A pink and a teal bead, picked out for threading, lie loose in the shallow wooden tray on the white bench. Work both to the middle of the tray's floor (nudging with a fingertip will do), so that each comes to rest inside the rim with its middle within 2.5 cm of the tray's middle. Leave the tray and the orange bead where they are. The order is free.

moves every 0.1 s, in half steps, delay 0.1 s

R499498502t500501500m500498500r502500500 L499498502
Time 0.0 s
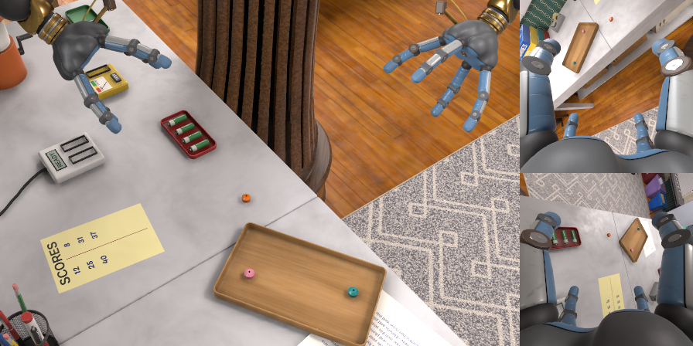C549 R437702480577559477476494403195t500390679i609500679m500609679r391500679e425671591 L590706489438562452437496577195t500610679i610500679m500390679r390500679e566670601

Rt500506501m500491502r509500502
Rt500531508m500480505r520500505
Rt500531508m500480505r520500505
Rt500531505m500485504r520500504
Rt500531501m500486503r520500502
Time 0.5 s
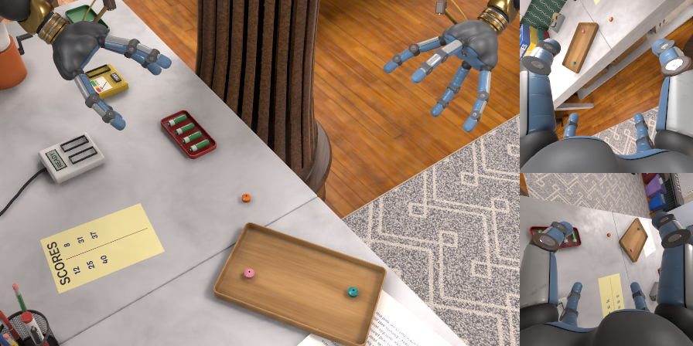C549 R437702480577559477476494403157t500416686i609500679m500593683r407500683e425671591 L590706489438562452437496577195t500610679i610500679m500390679r390500679e566670601

Rt500530500m500487503r520500502
Rt500524499m500487502r520500500
Rt500519499m500486502r520500499
Rt500519498m500486501r520500498
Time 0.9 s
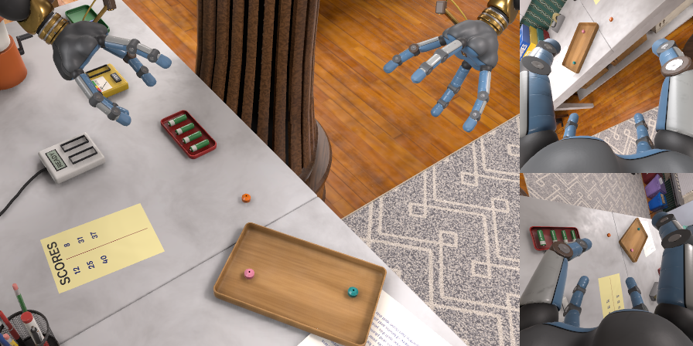C549 R437702480577559477476494403105t500452687i609500679m500577687r431500686e425671591 L590706489438562452437496577195t500610679i610500679m500390679r390500679e566670601

Rt500520497m500486501r519500497
Rt500522495m500486501r519500496
Rt500519494m500487500r519500495
Rm500486499r518500494
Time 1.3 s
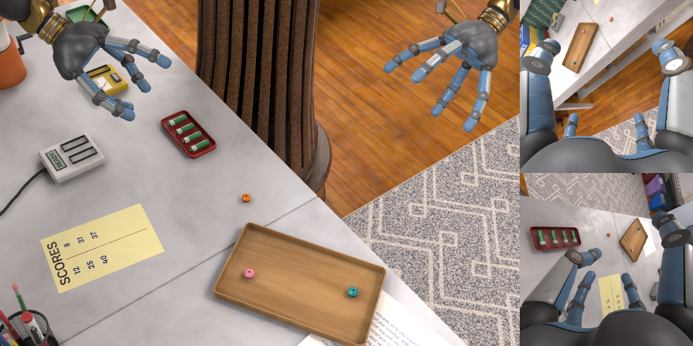C549 R437702480577559477476494403063t500478684i609500679m500560688r456500682e425671591 L590706489438562452437496577195t500610679i610500679m500390679r390500679e566670601

Rm500485499r518500493
Rt500502499m500486499r517500492
R499498504m500487498r517500491
Rm500486498r516500491
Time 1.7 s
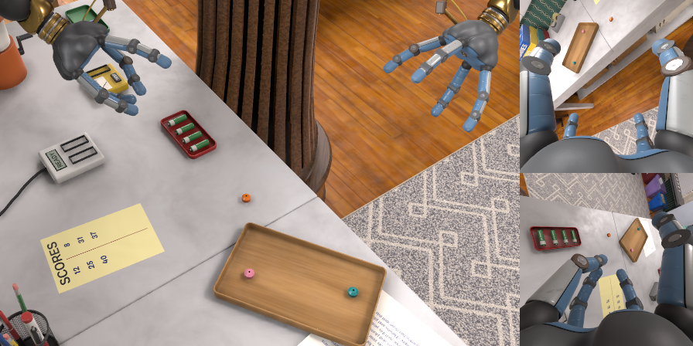C549 R437702480577559477476494403033t500490679i609500679m500543688r478500674e425671591 L590706489438562452437496577195t500610679i610500679m500390679r390500679e566670601

Rm500486497r515500490
Rm500486497r515500489
Rm500486496r515499489
Rm500486495r514498488
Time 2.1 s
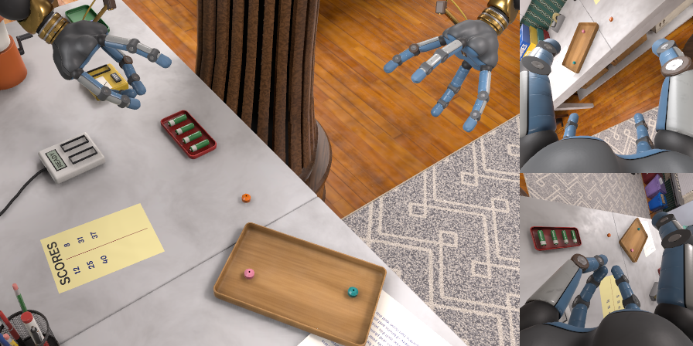C549 R437701481577559477476494403017t500489679i609500679m500526685r492502667e425671591 L590706489438562452437496577195t500610679i610500679m500390679r390500679e566670601

R505498495m500488496r513499488
R512498485499502502500m500492497r512500487
R520496472501502504500r511500487
R529494462504502507500r510500486
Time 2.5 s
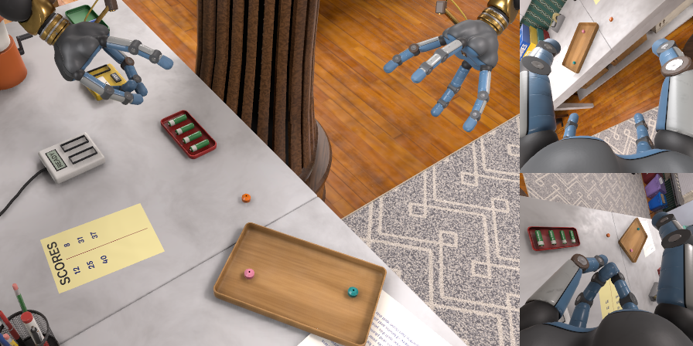C549 R438701479577560476475493403002t500490679i609500679m500511680r510500650e425671590 L590706489438562452437496577195t500610679i610500679m500390679r390500679e566670601

R541492447504504509500r510500486
R550488435506506510500r509500485
R557484426505508512500r508500485
R560484421505508514500r505500488
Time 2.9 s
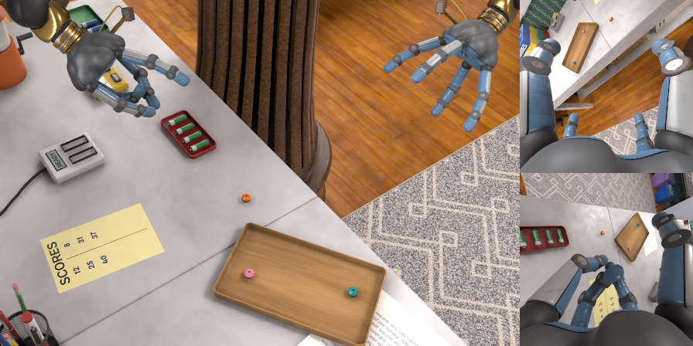C549 R448700465571566477473496404000t500490679i609500679m500510679r524500631e421668580 L590706489438562452437496577195t500610679i610500679m500390679r390500679e566670601

R562484421505508514500r502500491
R562482421505506512500r500500493
R560480421503506511500r499500494
R561478419503508513500r499500494
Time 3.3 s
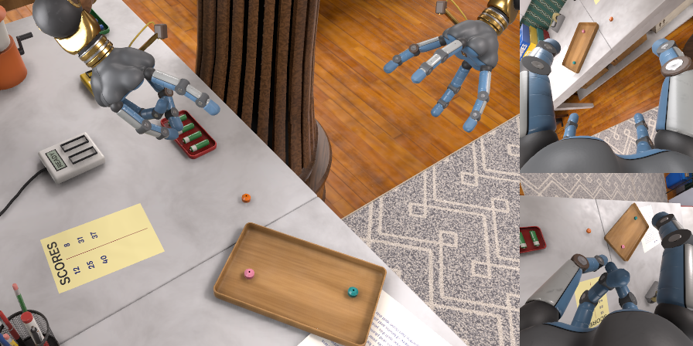C549 R460697449564573478469498405000t500490679i609500679m500510679r527500620e418664567 L590706489438562452437496577195t500610679i610500679m500390679r390500679e566670601

R560478421505508514500
R560476421505508512500
R560472421503508511500
R559470425503508513500
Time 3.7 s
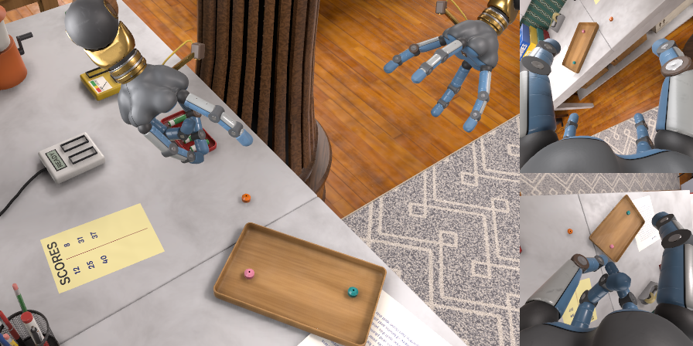C549 R475693428555581479464500407000t500490679i609500679m500510679r526500614e420652542 L590706489438562452437496577195t500610679i610500679m500390679r390500679e566670602

R554468427505508514500
R548466436503506511500
R538466448502504509500
R529472462501504504500e517452451 L497498503
